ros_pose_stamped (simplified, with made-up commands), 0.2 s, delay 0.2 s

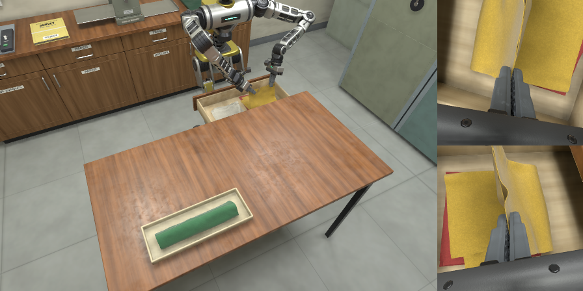R 362 40 797, 20 69 -69, 96 1 28, 2. L 355 166 807, 26 -29 -92, -96 -1 -27, 2. Base. Camera 1465 -711 1845, -59 28 -76, 42 91 1
right_pose: {position: {x: 0.3620, y: 0.0402, z: 0.7975}, orientation: {x: -0.610, y: -0.689, z: -0.353, w: 0.171}}
right_gripper: {position: 0.0025}
left_pose: {position: {x: 0.3546, y: 0.1660, z: 0.8066}, orientation: {x: 0.682, y: -0.704, z: 0.200, w: 0.006}}
left_gripper: {position: 0.0022}
base: {forward: 0.0000, left: 0.0000, turn_left: 0.000}

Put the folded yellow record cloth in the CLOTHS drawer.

right_pose: {position: {x: 0.3416, y: 0.0390, z: 0.7740}, orientation: {x: -0.615, y: -0.689, z: -0.341, w: 0.174}}
right_gripper: {position: 0.0015}
left_pose: {position: {x: 0.3305, y: 0.1644, z: 0.7821}, orientation: {x: 0.685, y: -0.703, z: 0.191, w: 0.019}}
left_gripper: {position: 0.0003}
